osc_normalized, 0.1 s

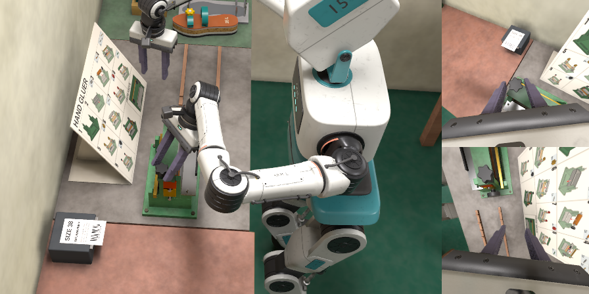R 539 -223 217, 0 0 -100, 95 -30 0, 54. L 495 122 197, 41 28 -87, 57 -82 0, 50. Base. Camera 407 1136 1616, -4 -61 -79, -100 -1 5

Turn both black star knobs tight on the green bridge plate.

[-0.026, 0.075, 0.008, -0.004, 0.012, 0.245, 0.15, 0.000, 0.000, 0.038, 0.000, 0.000, 0.000, 0.22, 0.000, 0.000, 0.000]
